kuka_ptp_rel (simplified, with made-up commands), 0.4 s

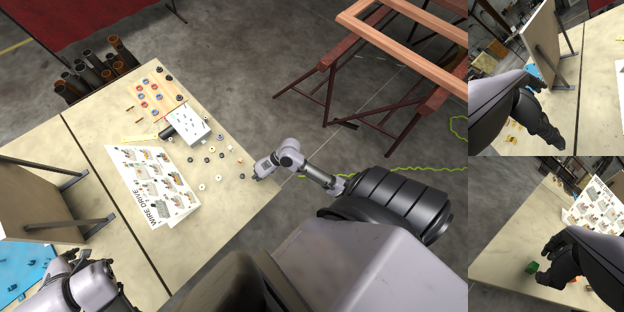R joints -32 26 130 55 -78 -66, 223 -242 69, 0 0 -100, 18 98 0, 33, tips 15 23 124, 23 71 126, 5 71 125, -11 40 66, -27 38 60. L joints -3 29 140 3 -109 49, 380 394 288, 0 0 -100, -78 -63 0, 96, tips 15 12 123, 26 -105 124, 5 -106 125, -16 -106 122, -40 -102 103. Torso joints 638. Base. Camera 199 -34 842, 24 -21 -95, -66 -75 0

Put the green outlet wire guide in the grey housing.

R: PTP_REL {A1 0.07, A2 -3.69, A3 -4.92, A4 -1.93, A5 1.60, A6 -4.59}
R: GRIP(33.4)
L: PTP_REL {A1 0.04, A2 -0.12, A3 -0.03, A4 -0.09, A5 -0.01, A6 -0.10}
